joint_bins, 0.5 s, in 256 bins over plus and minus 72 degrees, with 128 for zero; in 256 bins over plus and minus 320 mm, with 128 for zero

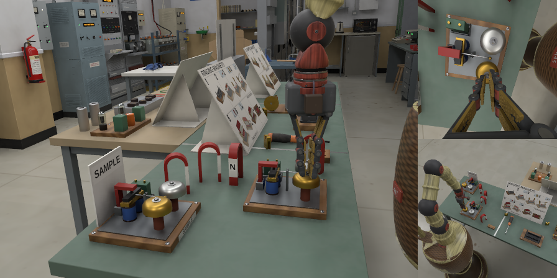R joints -9 2 43 116 1 19 -89, 399 58 99, 0 0 -100, -99 -12 0, 7. Torso joints 319. Base. Camera 445 798 400, 21 -93 -31, -98 -20 -5

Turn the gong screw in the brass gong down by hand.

129 129 128 127 128 128 232 0 128 128 128 128
